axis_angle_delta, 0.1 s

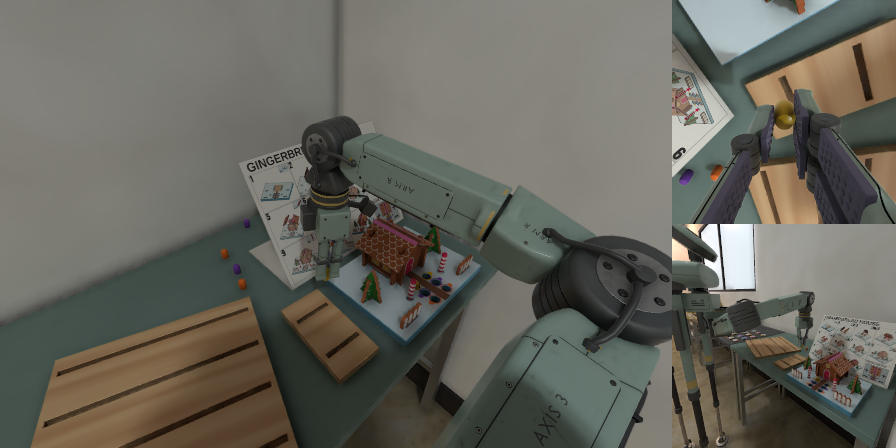R 675 -102 130, 0 6 -100, -100 -5 -1, 15. Base. Camera 242 -20 539, 80 -19 -57, -23 -97 0

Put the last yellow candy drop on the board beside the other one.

position: -1.1 -4.9 2.0; rotation: 0.00 0.00 -1.00 9.0; gripper: 1.0
base: 0.0 0.0 0.0
